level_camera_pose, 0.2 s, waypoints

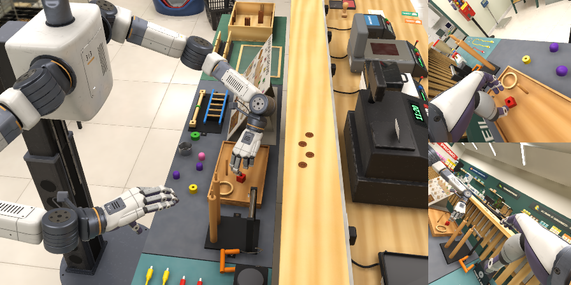R -158 775 685, 55 77 34, 66 -64 40, 96, tips 15 -12 123, 21 106 124, 4 106 125, -13 107 122, -28 104 102. L 71 1002 1082, -1 100 0, 54 0 84, 37, tips 15 -21 124, 24 -73 125, 6 -73 125, -10 -40 66, -21 -39 60. Camera 1887, -1 64 77, 100 2 0
R460694421555577534566436540096t500500500i500500500m500500500r500500500l500500500 L518751521499600500554500584037t500500500i500500500m500500500r500500500l500500500

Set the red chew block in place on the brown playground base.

L518753521500600500556500583037
